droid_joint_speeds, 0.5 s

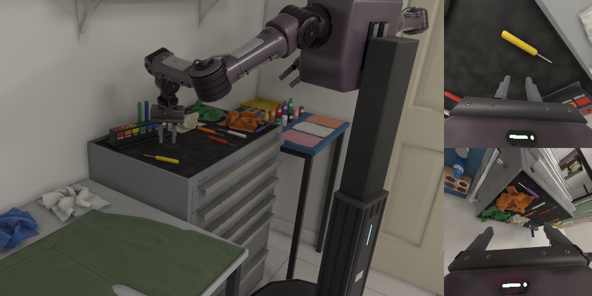R joints 66 94 -86 132 -31 10 64, 404 -188 1159, 35 66 -67, -88 47 0, 110. L joints 11 64 -15 94 -83 -23 61, 424 409 1015, 9 -7 -99, 60 80 0, 33. Torso joints 931. Base. Camera -652 1168 1545, 67 -64 -39, -67 -74 7

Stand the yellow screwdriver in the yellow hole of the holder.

[0.00, 0.00, 0.00, 0.00, -0.01, 0.00, 0.01, 0.00, 0.16, 0.12, -0.29, 0.02, 0.00, 0.09, -0.62, 0.70, -0.002, 0.000, 0.000, 0.000]
